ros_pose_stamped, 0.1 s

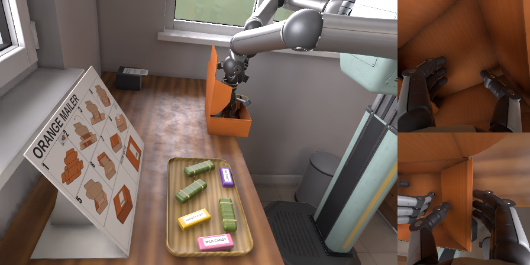R 517 -205 859, 32 18 -93, 10 -98 -16, 43, tips 0 -37 145, 23 25 146, 0 25 146, -23 24 146. L 537 -58 821, 3 -5 -100, 54 84 -2, 66, tips 0 42 145, 23 -41 147, 0 -41 147, -23 -41 147. Base. Camera 701 893 1336, -7 -85 -52, -99 1 12
right_pose: {position: {x: 0.5172, y: -0.2047, z: 0.8588}, orientation: {x: -0.982, y: -0.035, z: -0.167, w: 0.085}}
right_gripper: {position: 0.0433}
right_thumb: {thumb_x: 0.0000, thumb_y: -0.0365, thumb_z: 0.1450}
right_index: {index_x: 0.0230, index_y: 0.0249, index_z: 0.1465}
right_middle: {middle_x: 0.0000, middle_y: 0.0245, middle_z: 0.1464}
right_ring: {ring_x: -0.0230, ring_y: 0.0239, ring_z: 0.1465}
left_pose: {position: {x: 0.5369, y: -0.0578, z: 0.8209}, orientation: {x: 0.282, y: 0.959, z: -0.017, w: 0.022}}
left_gripper: {position: 0.0658}
left_thumb: {thumb_x: 0.0000, thumb_y: 0.0422, thumb_z: 0.1449}
left_index: {index_x: 0.0230, index_y: -0.0409, index_z: 0.1465}
left_middle: {middle_x: 0.0000, middle_y: -0.0413, middle_z: 0.1466}
left_ring: {ring_x: -0.0230, ring_y: -0.0408, ring_z: 0.1466}
base: {forward: 0.0000, left: 0.0000, turn_left: 0.000}

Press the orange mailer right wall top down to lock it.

right_pose: {position: {x: 0.5339, y: -0.2016, z: 0.8504}, orientation: {x: -0.973, y: -0.032, z: -0.218, w: 0.062}}
right_gripper: {position: 0.0246}
right_thumb: {thumb_x: 0.0000, thumb_y: -0.0292, thumb_z: 0.1442}
right_index: {index_x: 0.0230, index_y: 0.0235, index_z: 0.1462}
right_middle: {middle_x: 0.0000, middle_y: 0.0244, middle_z: 0.1457}
right_ring: {ring_x: -0.0230, ring_y: 0.0231, ring_z: 0.1463}
left_pose: {position: {x: 0.5363, y: -0.0570, z: 0.8079}, orientation: {x: 0.282, y: 0.959, z: -0.019, w: 0.025}}
left_gripper: {position: 0.0707}
left_thumb: {thumb_x: 0.0000, thumb_y: 0.0474, thumb_z: 0.1460}
left_index: {index_x: 0.0230, index_y: -0.0500, index_z: 0.1477}
left_middle: {middle_x: 0.0000, middle_y: -0.0411, middle_z: 0.1467}
left_ring: {ring_x: -0.0230, ring_y: -0.0412, ring_z: 0.1467}
base: {forward: 0.0001, left: 0.0000, turn_left: 0.000}
